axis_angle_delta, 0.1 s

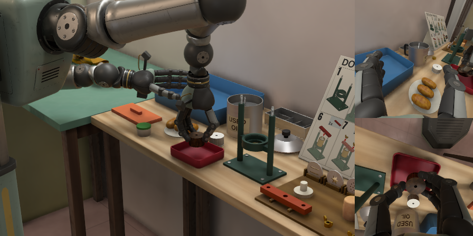R 338 -378 919, 0 2 -100, -9 100 2, 38, tips 0 -25 145, 23 17 145, 0 30 147, -23 21 146. L 497 -211 976, 41 -90 -13, -91 -41 -1, 126, tips 0 76 144, 23 -74 146, 0 -74 147, -23 -75 146. Base. Camera -899 -1193 1584, 75 54 -38, 57 -82 -2

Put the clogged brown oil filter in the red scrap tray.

right position: -0.1 -0.1 -1.2; rotation: -0.17 0.98 0.02 0.1; gripper: 2.3; thumb: 0.0 1.5 -0.5; index: 0.0 -0.1 -0.1; middle: 0.0 -1.9 -0.4; ring: 0.0 -0.8 -0.2
left position: 0.0 0.0 0.0; thumb: 0.0 0.0 0.0; index: 0.0 0.0 0.0; middle: 0.0 0.1 0.0; ring: 0.0 0.1 0.0
base: 0.0 0.0 0.0
